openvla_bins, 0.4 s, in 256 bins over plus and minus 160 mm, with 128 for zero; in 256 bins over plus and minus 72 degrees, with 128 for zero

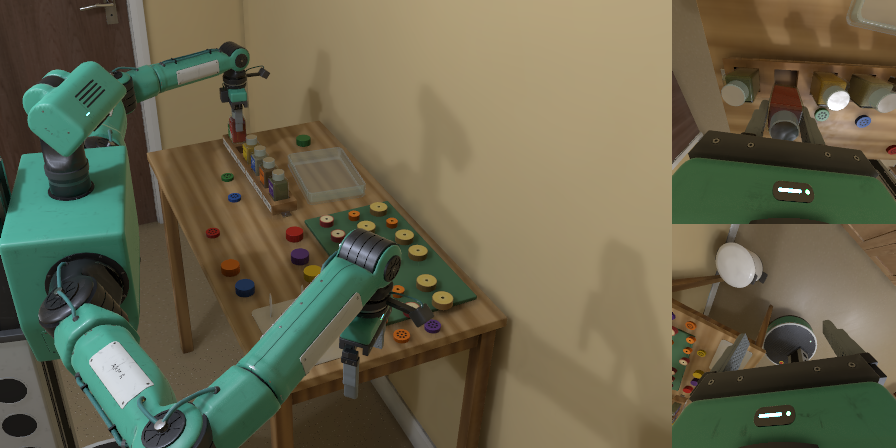R 45 222 1239, -1 83 55, -37 51 -78, 110. L -291 -298 2319, -2 84 55, 29 53 -80, 44. Base. Camera 1154, 1 -83 -55

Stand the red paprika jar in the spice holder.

128 128 128 128 128 128 255 143 133 139 128 120 122 73 128 128 128
